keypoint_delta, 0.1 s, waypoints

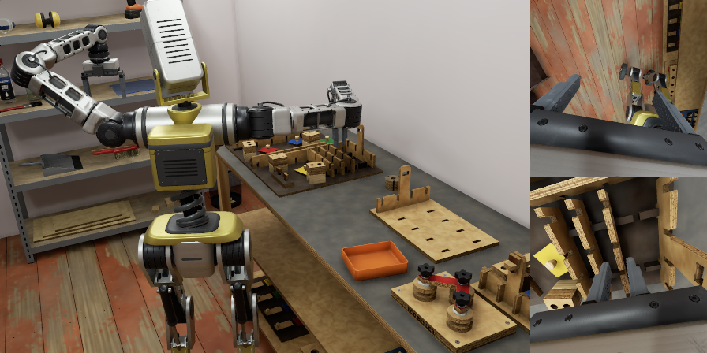R 244 758 1984, 0 100 -1, 92 0 39, 24. L -575 492 1858, 0 100 0, 100 0 -1, 110. Base. Camera 1713, -2 41 91, 100 6 0

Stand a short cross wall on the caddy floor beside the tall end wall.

R501506498499500502499500501 L500500499 B500500501
